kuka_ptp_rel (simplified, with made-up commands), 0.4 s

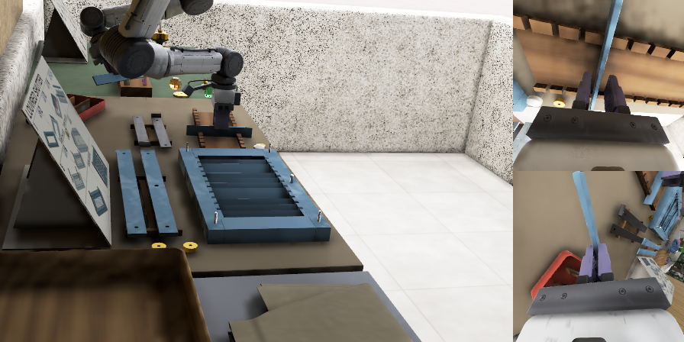R joints 40 19 -62 65 79 -99 -32, 430 -110 917, -62 22 -75, -71 25 66, 5. L joints 26 10 -118 107 19 -86 -35, 53 -21 848, 0 0 -100, 45 -89 0, 24. Torso joints 557. Base. Camera -566 1695 1412, 26 -90 -36, -95 -31 9

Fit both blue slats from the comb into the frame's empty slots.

R: GRIP(0.0)
L: PTP_REL {A1 -0.25, A2 -0.17, A3 -0.06, A4 -1.19, A5 -0.12, A6 0.84, A7 -0.25}
L: GRIP(0.0)
